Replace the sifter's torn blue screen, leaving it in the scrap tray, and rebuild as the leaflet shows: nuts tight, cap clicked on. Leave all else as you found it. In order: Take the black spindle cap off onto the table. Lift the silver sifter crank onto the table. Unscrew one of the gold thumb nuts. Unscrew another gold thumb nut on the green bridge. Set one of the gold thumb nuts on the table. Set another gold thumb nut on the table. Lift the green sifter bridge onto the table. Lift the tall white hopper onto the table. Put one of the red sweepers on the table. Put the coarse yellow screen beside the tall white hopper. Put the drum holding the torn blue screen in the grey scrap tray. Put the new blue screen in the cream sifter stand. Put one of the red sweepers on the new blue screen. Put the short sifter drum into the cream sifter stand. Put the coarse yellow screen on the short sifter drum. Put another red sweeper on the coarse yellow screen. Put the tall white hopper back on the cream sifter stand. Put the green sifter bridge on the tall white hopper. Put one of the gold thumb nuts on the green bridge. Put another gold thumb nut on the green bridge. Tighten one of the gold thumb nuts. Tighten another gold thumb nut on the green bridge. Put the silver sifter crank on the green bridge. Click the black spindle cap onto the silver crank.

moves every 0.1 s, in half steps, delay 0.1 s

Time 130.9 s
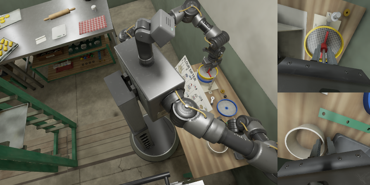C560 R592780306500600500573500568022e597675255 L587753418500600500597500523020e545656455

R496450506 L496432500
R497448518500502500500 L494414500
R499448544498504500500 L496404500
R504444574498506500500 L496406500e489434491
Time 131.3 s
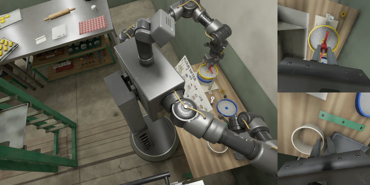C560 R592771308500600501574499568022e597671254 L587740418500600500597500523020e543649457

R508440598500508500500 L494418504500502500500e485428489
R508438608500510500500e553456614 L487436513500506500500e484438495
R504440608500512500500e546452621 L473456534500514500500e476460524
R505440610498514500500 L453468560500528500500e462470555
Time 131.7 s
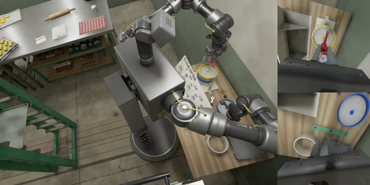C560 R594759326500600500577499563022e605664270 L586724420501600501598499520020e540635456

R505442612500514500500 L436490583498546500500e452482576
R505444614500516500500 L429518592498560502500e450500582
R503448614500516502500 L434550585500570502500e462528575
R507450614500518500500e501448616 L447572568500576500500
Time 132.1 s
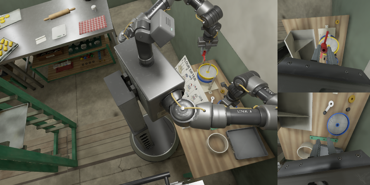C560 R596748348500600500584500555022e611655292 L574724435500600500599500488020e530630470

R509452612500518500500e493450617 L460588551502578500500
R509456612500518500500e488460609 L467596539502578500500
R507460614502518500500e484476606 L474602530502578500500
R507462616502516500500 L480608524500578500500
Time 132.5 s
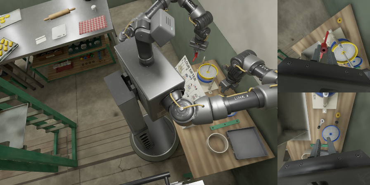C560 R598738371500600500590500544022e610645314 L567741445500600500579500439020e527638480

R505468620500516500500 L485614517500576500500
R505476620500516500500e465486615 L487620513500570500500e514596503
R508486622500516500500e455488620 L491620509500562498500e506616506
R509498620502514498500e449500618 L492618505500548498500e498626504
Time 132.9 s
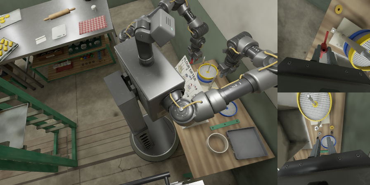C560 R600732394499600499594501534022e605641334 L565764449499600500541500409020e529652481

R505520616502514498500 L494604502500532498500e500608498
R504546604502512498500 L496582500
R504572580500510500500 L500554498
R502596552502508500500 L498532496
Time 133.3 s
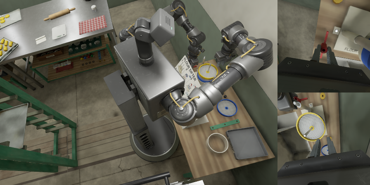C560 R601737417500600500597500525022e596643356 L564783450500600500523500403020e529672482

R500598524 L498514496
R498584504502502498500
R500558496
R498534496
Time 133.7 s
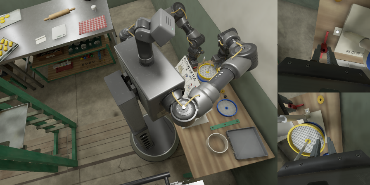C560 R602754422499600500597501522022e591657365 L564785450500600500523500403020e529675481

R496516496 L498502498
R496506496
hold
hold
R498502496500500500478 L498502498500500500515
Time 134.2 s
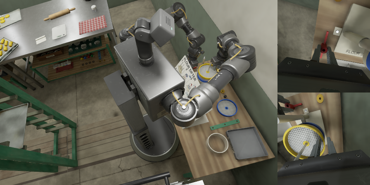C560 R602757422500600500597500523022e591660365 L564785449500600500523500403020e529675481

hold
hold
hold
R496500496
hold
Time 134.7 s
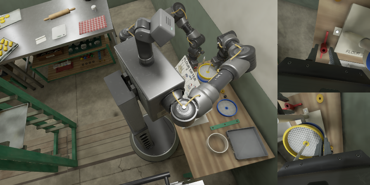C560 R602757422500600500597500523005e591661365 L564786449500600500523500403035e529675481

R496486496 L496488500
R496462496 L496466500
R496436496 L493440509
R496416496 L486420525
